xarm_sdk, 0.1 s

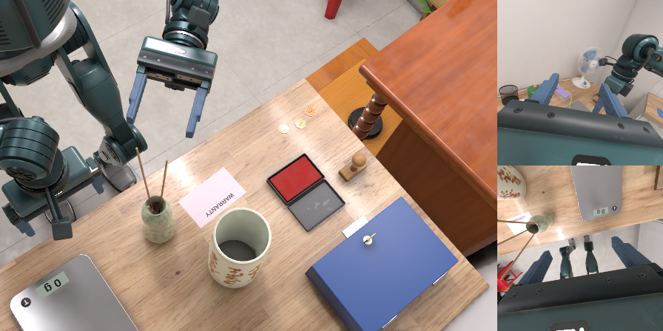R 514 -128 276, 0 0 -100, 0 -100 0, 110. L 534 47 402, 66 -75 -5, -75 -66 5, 75. Camera 871 -144 1120, -27 32 -91, 61 79 10
right.set_servo_cartesian([514.3, -128.3, 275.6, -180.0, 0.0, 0.0])
right.set_gripper_position(850)
left.set_servo_cartesian([534.1, 46.7, 402.2, 133.2, -85.8, -1.6])
left.set_gripper_position(582)

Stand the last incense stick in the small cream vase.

finish()
